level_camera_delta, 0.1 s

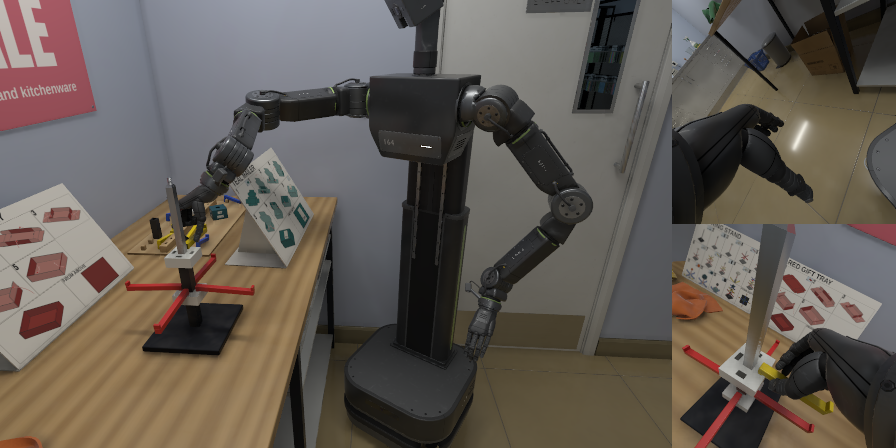R -328 370 804, -1 94 -35, -100 0 2, 14, tips 13 25 105, 17 52 106, 4 51 106, -8 34 56, -18 33 50. L 391 798 944, 0 100 0, 59 0 80, 81, tips 13 10 103, 18 -89 104, 3 -90 105, -11 -90 102, -24 -88 86. Base. Camera 1386, -1 39 92, 100 2 0

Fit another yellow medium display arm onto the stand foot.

R500474511500500500510t500496499i502506499m501506499r500500500l500500500 L500500500t500500500 B500500500
